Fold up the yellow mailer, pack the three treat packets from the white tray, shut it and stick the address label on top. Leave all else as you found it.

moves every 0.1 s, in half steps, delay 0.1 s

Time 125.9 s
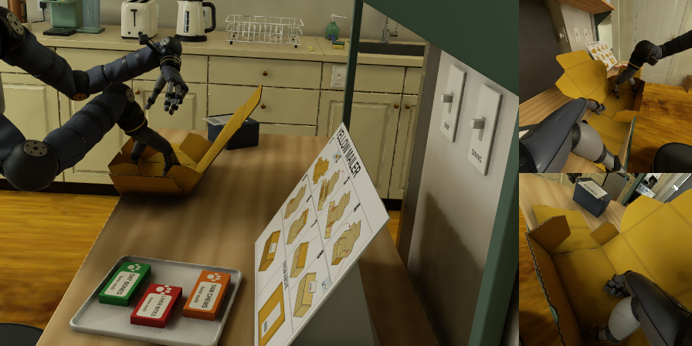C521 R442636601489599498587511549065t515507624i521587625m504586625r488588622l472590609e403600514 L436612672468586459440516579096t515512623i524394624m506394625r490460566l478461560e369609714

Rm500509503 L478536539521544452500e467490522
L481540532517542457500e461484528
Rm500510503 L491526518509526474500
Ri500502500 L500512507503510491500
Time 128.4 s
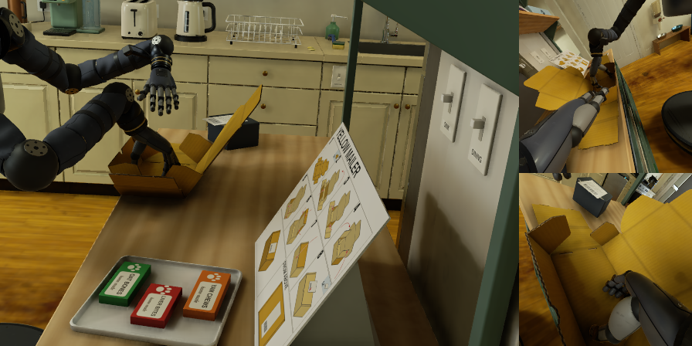C521 R442636601489599497587511548064t515507624i521585626m504586625r488588622l472590609e403600514 L431619681491598480475517595023t559401579i527362603m505363615r483363605l460382589e361606720

Rm501520501 Lt478518512i501523515m501581442r507591455l517579476
Ri500502500 Lt482512506m501533445r506551441l514555452
Ri500503500 Lt489505502i500509504l508519461
Lt496503501i500504502m500499493
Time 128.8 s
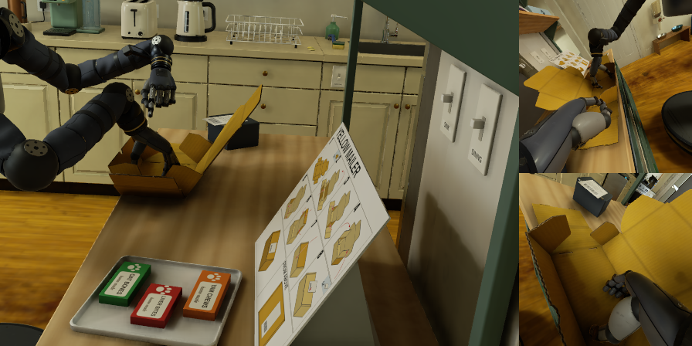C521 R442636601489599497587511548065t515507624i521586625m504587625r488588622l472590609e403600514 L431619681491598480475517595000t534420595i529388620m506460566r490463564l478463560e361606720

Lt499502501r500499494l500499495
L508528490498502501500r500500498l500500498
L513570469496506501500t500502500r500499498l500499497
Ri499501501 L520586451493506500500
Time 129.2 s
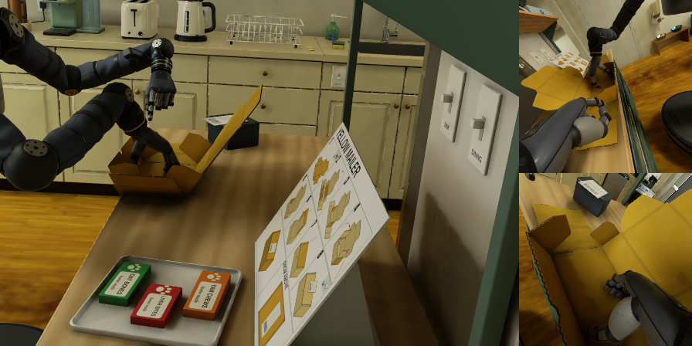C521 R442636601489599497587511548066t515507624i521587625m504587625r488588622l472590609e403600514 L431623679491597479476518595000t533421595i529390622m506460564r490463560l478463556e361607719

L525566440492504503500
L534540439491502504500t500500499
L545520441489500505500
L542510441489498505500
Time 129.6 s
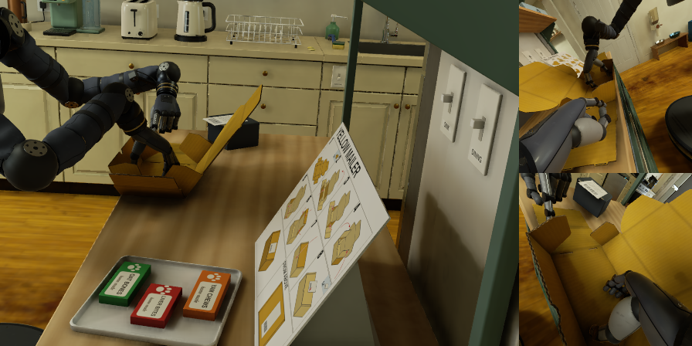C521 R442636601489599498587511548066t515507624i521587626m504588625r488588622l472590609e403600514 L438635664488595472478525594000t533422594i529390622m506460564r490462559l478462555e367616709

Ri500502500m501518502 L529506435492498506500
L511510430492498503500
L497518430494498502500
Ri500502499 L482528437494498502500
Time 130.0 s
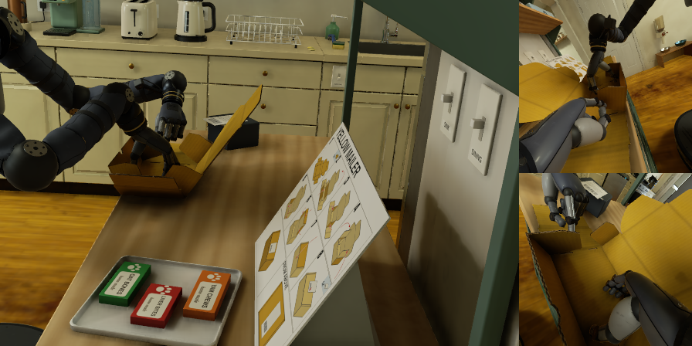C521 R442636601489599498587511548066t515507624i521587626m504588625r488588622l472590609e403600514 L440636651486593467476529593000t533422594i529390622m506460564r490462559l478462555e371619703

L468534449494498502500i500499499
L472528468495498503500
Rm501518502 L488516486
Ri500499500 L516500513500500500500i501500500
